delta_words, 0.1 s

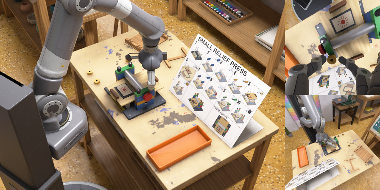R 30 1157 1236, 0 100 0, -5 0 100, 35, tips 0 -30 176, 30 125 157, 0 28 178, -30 125 157. Base. Camera 1305, 0 71 71, 100 0 0

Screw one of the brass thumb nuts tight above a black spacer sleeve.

R left 1 ccw 24 close 1t500500500i500500500m500500500r500499500 B500500500
